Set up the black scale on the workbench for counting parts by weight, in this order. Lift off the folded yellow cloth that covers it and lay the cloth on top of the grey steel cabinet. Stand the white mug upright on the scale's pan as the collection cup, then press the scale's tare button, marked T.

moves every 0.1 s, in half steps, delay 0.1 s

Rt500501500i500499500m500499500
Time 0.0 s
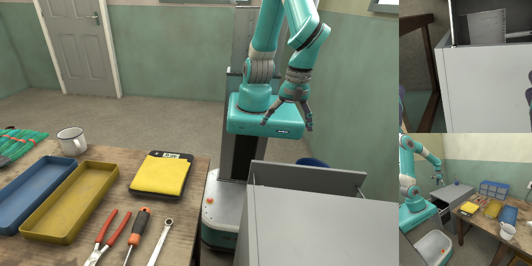C531 R562579389500600500599500484106t500437622i510562623m490562623e559492447

R494502499501500502500t500509500i500491500m500491500
R487504499501500504500t500512500i500488500m500488500
R473510496501500512500t500511500i500489500m500489500
R455516494503500519500t500508499i500490499m500490499
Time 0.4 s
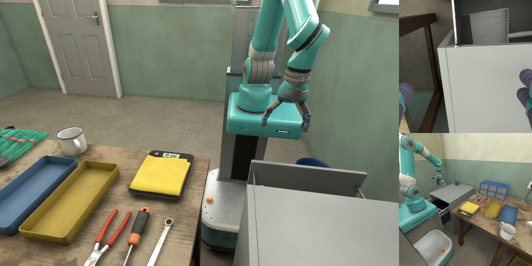C531 R560580389498600500599502484092t500446623i510552624m490552624e559492447

R440520489505500526500t500507499i500490499m500490499
R426524486504500531500t500506500i500489500m500489500
R421528485503500534500t500506500i500488500m500488500
R419528486504500536500t500507500i500495500m500495500
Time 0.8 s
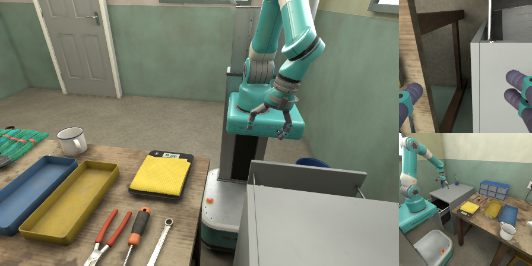C531 R546585387478598504596522484072t500454622i510541623m490541623e559494441

R425526487505500533500t500508500i500495500m500495500
R436522490504500528500t500508500i500496500m500496500
R450516493503500522500t500499500i500497500m500497500
R468512495501500516500t500508500i500489499m500489499
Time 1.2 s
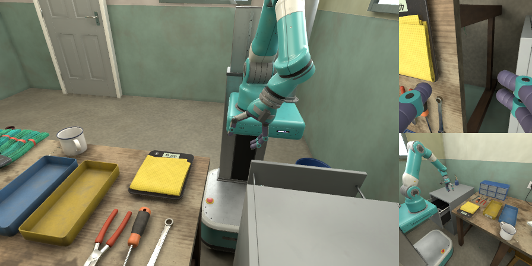C531 R531590385458590508589543485057t500463622i510534623m490534623e557498433

R483506497t500502500i500499500m500499500
Rt500504500
hold
hold
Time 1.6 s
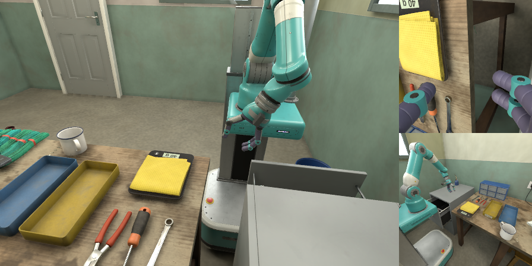C531 R528591384454588508587547485051t500466622i510532623m490532623e556499431

R498500501
R488502501
R476506499
R454514499
R435520500
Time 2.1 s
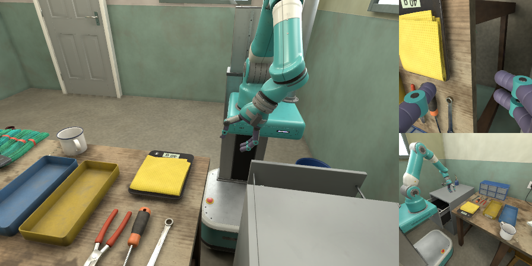C531 R525591384454588508587547485052t500466622i510532623m490532623e555499430

R416528500500498500500
R406534500
R408544498
R415556499498498501500
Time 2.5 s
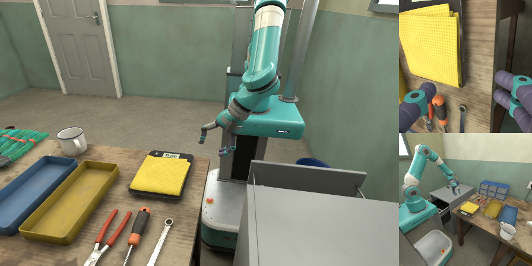C531 R508597385454588508587547486052t500466622i510532623m490532623e547502427

R432562499
R451560499
R470546498500498500500
R486532500
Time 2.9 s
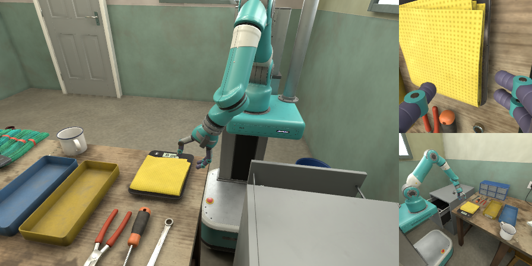C531 R493610385454588507587547487052t500466622i510532623m490532623e537510420

R494516502
hold
hold
hold
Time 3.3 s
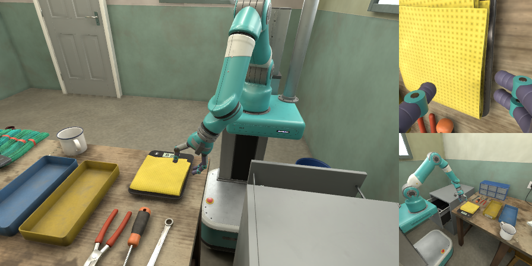C531 R491614385454589507588547487052t500466622i510532623m490532623e535513418

R497504499
R493510500
R490522499501502502500
R488530501
R493532500
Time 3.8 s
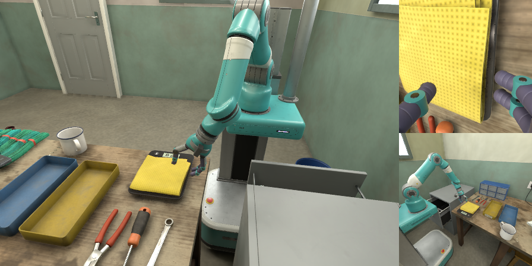C531 R490616385454588507587547487052t500466622i510532623m490532623e534515417

R497532502498502501500
R498530501
R500524500
R506516498
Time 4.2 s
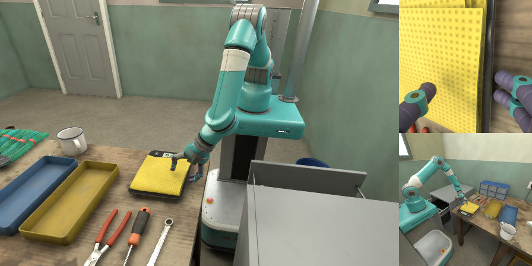C531 R489623385453588508587548486052t500466622i510532623m490532623e532519414

R513508498
R522504497
R528504496t500505500
R531502496501500502500t500506500
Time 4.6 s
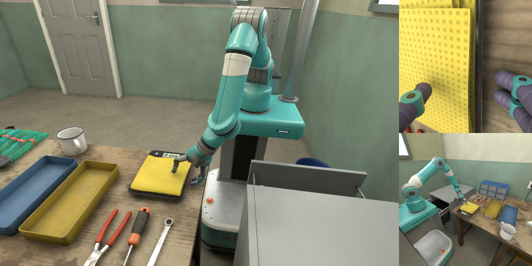C531 R491625384453588507587548486056t500462622i510532623m490532623e533520413

R529502497502500506500t500507499
R521500498504500517500t500508499
R509496499505500526500
R491496501504500524500t500505500
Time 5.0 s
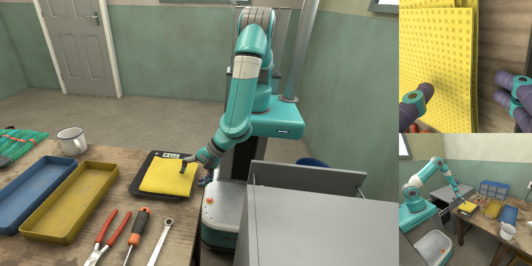C531 R497625384447584509583554486052t500466622i510532623m490532623e538521410

R475496502502500518500t500501500
R466496506t500498501
R467492505t500497500
R478480503499500498500
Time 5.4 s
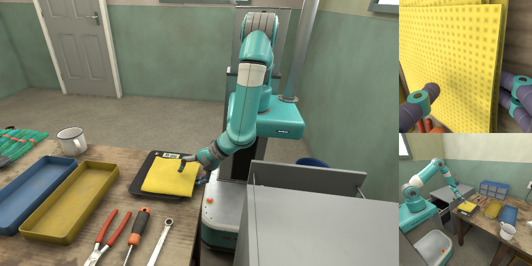C531 R492624384437577511576564488049t500469622i510532623m490532623e538523409

R488470501499500496500t500498500
R496478501499500496500
hold
hold
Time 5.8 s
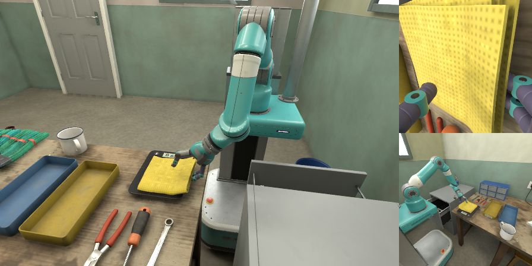C531 R489619385438578510577562487051t500467622i510533623m490533623e537519412

hold
R500498500t500508500i500492500m500492500
R500496500t500512500i500488500m500488500
R500496500t500512500i500488500m500488500
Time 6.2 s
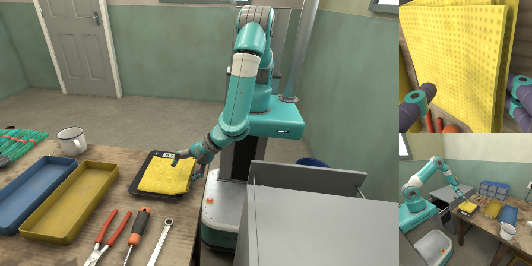C531 R489619385438578510577562487050t500468622i510532623m490532623e537519412

R500496500t500512500i500488500m500488500
R500496500t500509500i500491500m500491500
R500494500t500507498i500494499m500494499
R498486501t500503500i500497500m500497500
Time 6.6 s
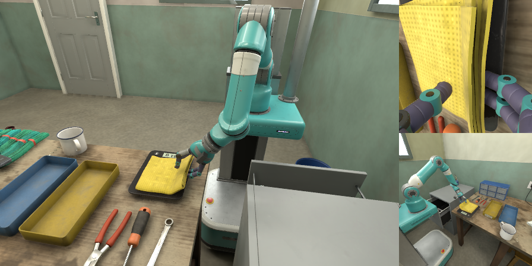C531 R489618385438578510577562487021t500482622i510518623m490518623e537519412

R496474501t500504499i500496499m500496499
R489450502t500513495i500490496m500490496
R487426502499500498500t500521490i500483493m500483493
R488406501t500522489i500483493m500483493
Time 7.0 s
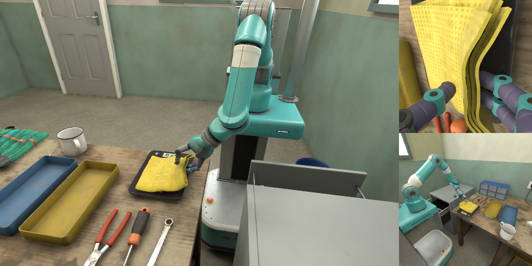C531 R488612385439578510577562487016t500485622i510515623m490515623e537515415

R495398496501500497500t500521490
R521406484t500520490i500484494
R550420470501500497500m500484494
R577448457t500519491
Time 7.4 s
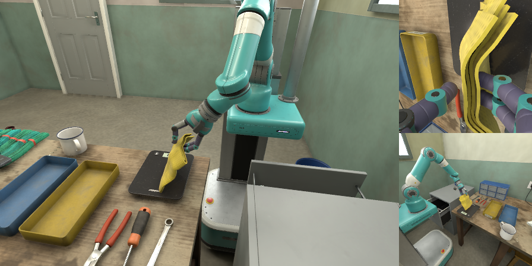C531 R488592384440579510578561487014t500486621i510515623m490515623e541505425

R591474452m500485494
R597492451501500497500i500485494
R600498451
R600504451
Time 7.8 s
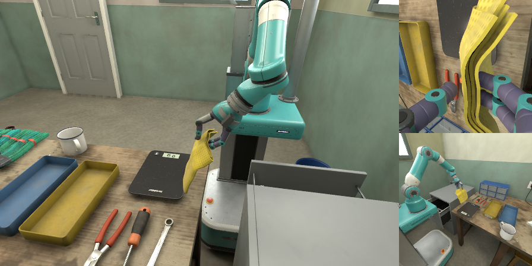C531 R506584374441580510579560487014t500486621i510515623m490515623e550504423

R597508451499500498500
R597512451
R595512452498500497500
R588514456
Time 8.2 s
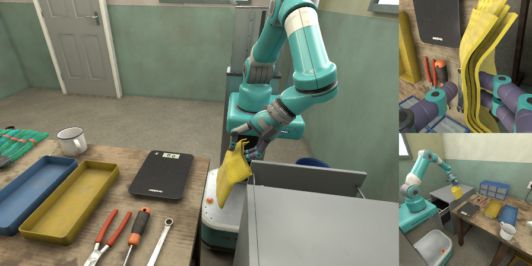C531 R527586363442581509580559487014t500486621i510515623m490515623e559510416

R577514464501500497500
R554510474
R534504482
R514502493
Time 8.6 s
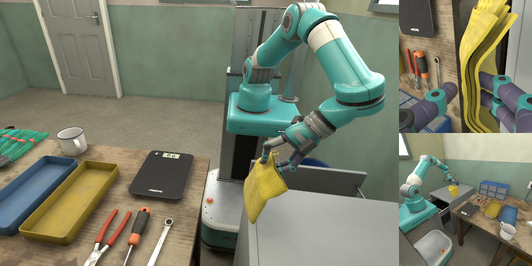C531 R544588355443582510581558487014t500486621i510515623m490515623e567518410

hold
hold
hold
hold
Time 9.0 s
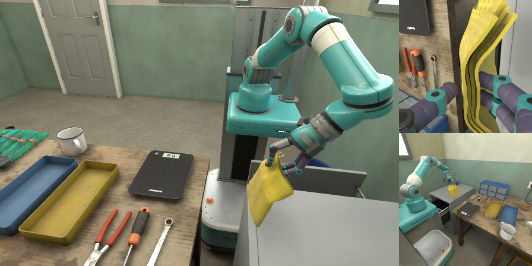C531 R546589354443582509581558487014t500486621i510515623m490515623e568519409

R503508498
R508520497
R517540496
R527554497
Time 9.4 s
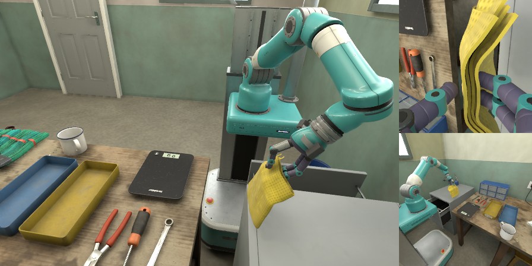C531 R546591353443582509581558487014t500486621i510515623m490515623e568520408

R542560494
R552558492
R557554491
R555552492
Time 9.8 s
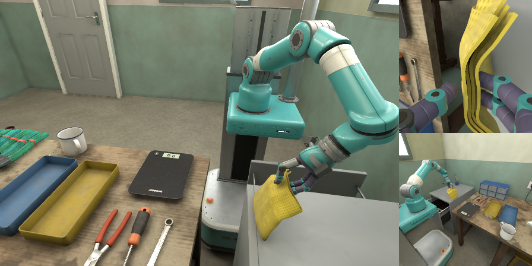C531 R554603352443582510581558487014t500486621i510515623m490515623e573528404

R551548493
R543544496
R537542495
R537542495
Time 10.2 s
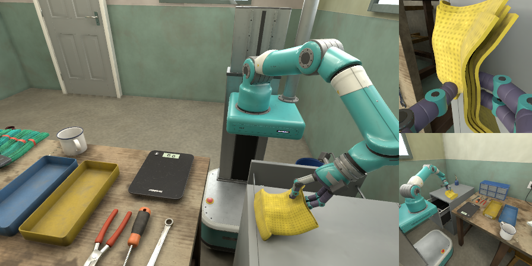C531 R565613350443582510580558487014t500486621i510515623m490515623e580538401

R536544496
R533542495
R526534495
R517522496
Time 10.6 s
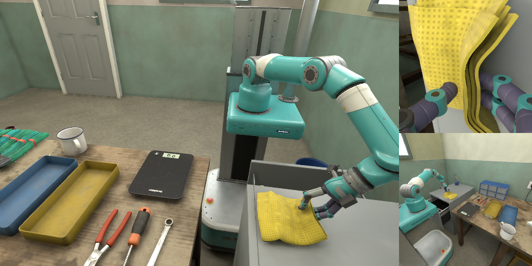C531 R573622349443582510581558487014t500486621i510515623m490515623e584548399

R509510499
hold
hold
hold
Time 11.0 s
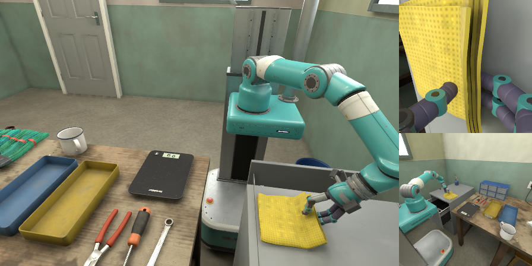C531 R575625349443582509581558487014t500486621i510515623m490515623e585552399

R508500497499500496500t500509497i500492498m500492498
R517500496498500489500t500499500i500499500m500499500
R527500497497500485500t500499500i500501500m500501500
R536500496497500481500t500498500i500503500m500503500
R539500494497500478500t500497500i500504500m500504500
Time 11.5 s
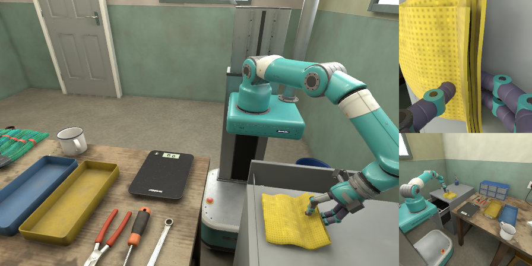C531 R578625348448585508584552486018t500484622i510516623m490516623e585551399

R539498494497500478500t500492500i500508500m500508500
R539498494497500478500t500481500i500515500m500516500
R539498494497500478500t500476500i500522500m500522500
R534496494496500479500t500473500i500527500m500526500
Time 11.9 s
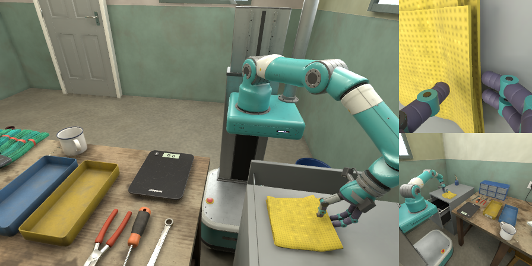C531 R587625347462592506591538485034t500475622i510523623m490524624e586549400

R533490495496500479500t500474500i500529500m500528500
R527472497496504483500t500480501i500522500m500523500
R518450498494510492500t500488500m500515499
R501426502493516500500t500495500i500507499
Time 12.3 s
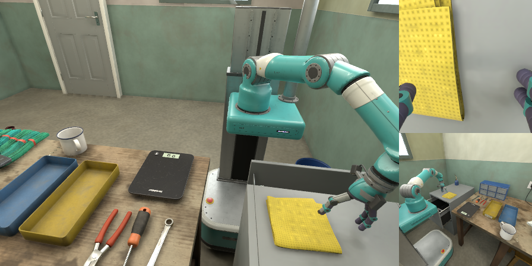C531 R595622346476597503595525483098t500444623i510556624m490556624e585545401

R479410509492522503500t500496499
R445428522493524504500
R416456532492524506500
R400478537492522506500
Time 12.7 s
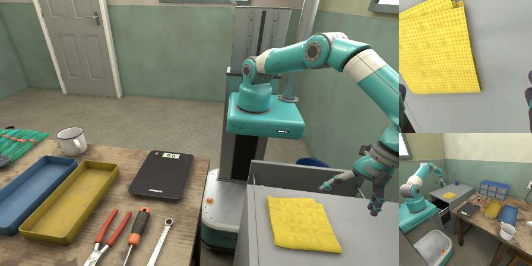C531 R590607348475597501592524468106t500437622i510562623m490562624e582531405

R397486539493520504500
R395490541493520504500
R395492541494520506500
R397492539494520506500
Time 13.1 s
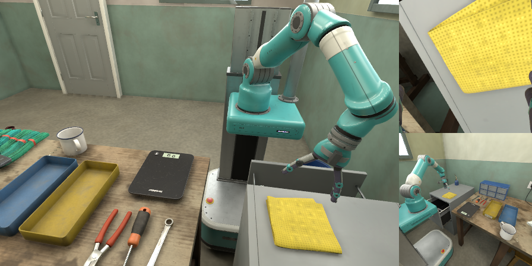C531 R568603356472596500585524453106t500436622i510563623m490562624e571516412

R398490538493520504500
R397490539492522506500
R396492538493522507500
R396492538494520506500
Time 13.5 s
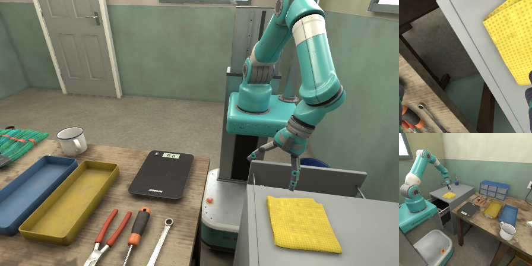C531 R546601365469595499576524439106t500436622i510563623m490562624e561508419

R397494539493520504500
R397494539492520506500
R397494539493520507500
R397496539494520506500
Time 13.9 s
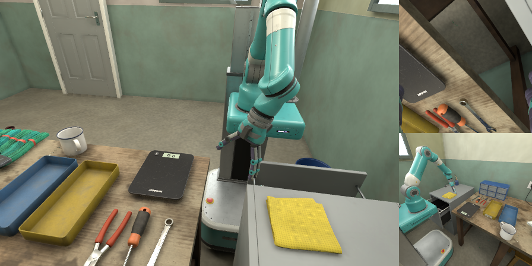C531 R524600374466594498565522427106t500436622i510563623m490562624e551503424

R397498539493520504500
R397498539492520506500
R397498539492520506500
R397500539494520506500
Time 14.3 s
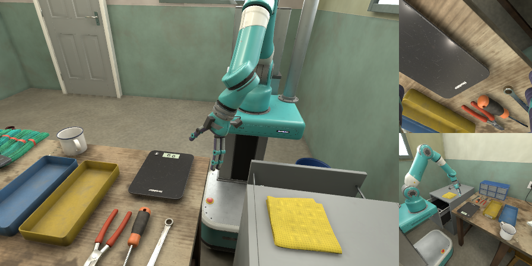C531 R502599383463593499552520417106t500436622i510563623m490562624e542502429

R397502539494520506500
R397502539492522506500
R397504539492522506500
R397504539493520507500
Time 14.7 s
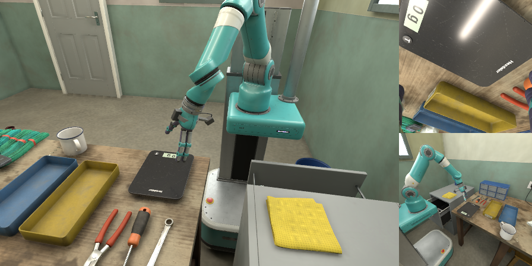C531 R480599392460591500538517409106t500436622i510563623m490562624e532504432

R397504539493520507500
R397506539493520504500
R397508539493520504500
R396508538492520506500
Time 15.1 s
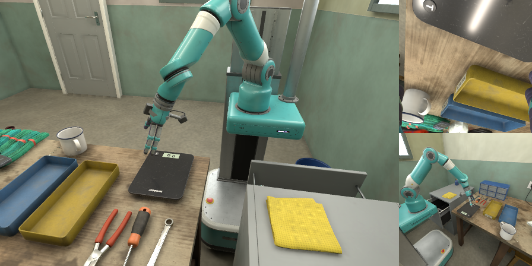C531 R458600402457590501524513404106t500436622i510563623m490562624e521508435

R396508538493520507500
R397508539493520507500
R397508539492520506500
R395508541492520506500
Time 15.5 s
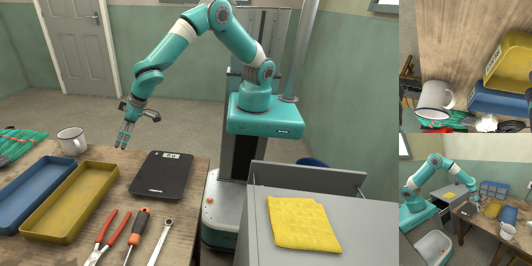C531 R436602411454589503508508401106t500436622i510563623m490562624e509516438

R397510539493520504500
R406508536493518504500
R419506530494516506500
R441504520496512505500
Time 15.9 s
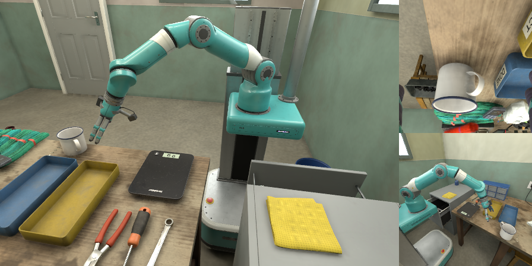C531 R415604420452588505494502400106t500436622i510563623m490562624e498529441

R462504511497508502500
R482502505
hold
hold
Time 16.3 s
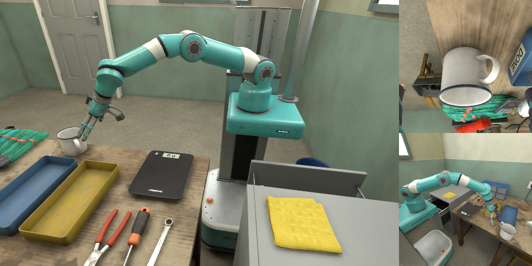C531 R405604424451587506487500401106t500436622i510563623m490562624e493538443

hold
hold
R496502501501500504500t500502501i500498500m500499500
R489506502500500507500t500508503i500494502m500494502
R479512502500502514500t500503501i500498500m500499500
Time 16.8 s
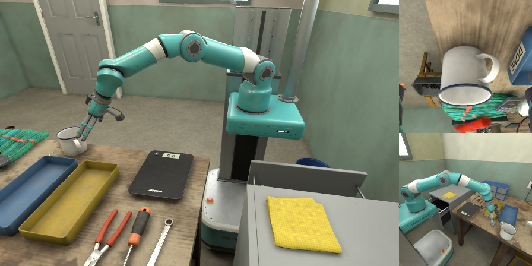C531 R405605424450586506487500401106t500436622i510562623m490562624e493538443

R469518504499504520500t500508503i500494502m500494502
R461522506499504527500t500513503i500490503m500490503
R455524508498504530500t500498499i500501499m500501499
R454528506497504528500t500501500i500498500m500499500
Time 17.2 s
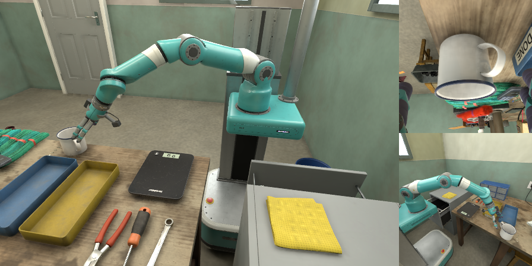C531 R399608425439579508485498401096t500445626i510556625m490556626e492542443

R453530505499504527500t500491496i500506497m500506497
R454532504499504524500t500499499i500501499m500501499
R457532504500504522500t500495497i500504498m500504498
R467524505501502516500i500503499m500502499
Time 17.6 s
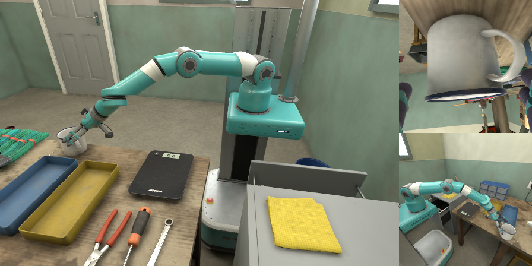C531 R389614426425566509483494402100t500442624i510557624m490557624e489553442

R479516502501502512500t500497499
R490508499
hold
hold
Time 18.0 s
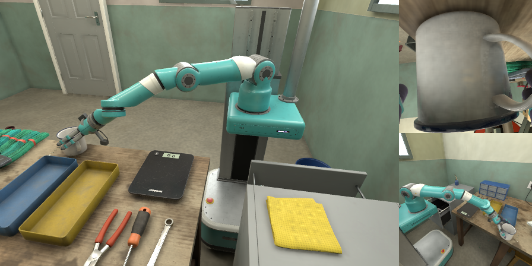C531 R384618427420559510482493402106t500439622i510559623m490559623e488564442

hold
Rt500509500i500491500m500492500
R498500501t500512500i500488500m500488500
Rt500511500i500488500m500489500
Rt500508499i500489499m500489499
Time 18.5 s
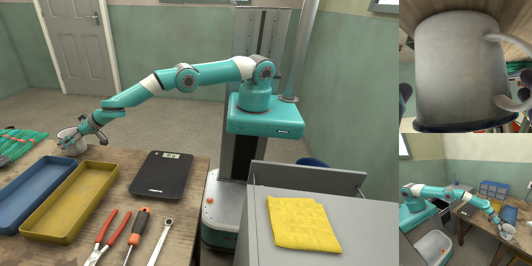C531 R384618427420559510482493402092t500446623i510552624m490552624e488565442

Rt500506500i500490500m500490500
Rt500505500i500495500m500496500
Rt500496500i500499500m500499500
Rt500507501i500492500m500491500
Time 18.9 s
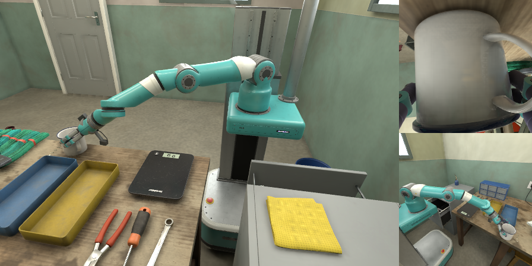C531 R384618427420559510482493402077t500452622i510543623m490544623e488565442

Rt500520501i500483500m500482500
Rt500530499i500478499m500478499
hold
R498500501t500533496i500476497m500475497
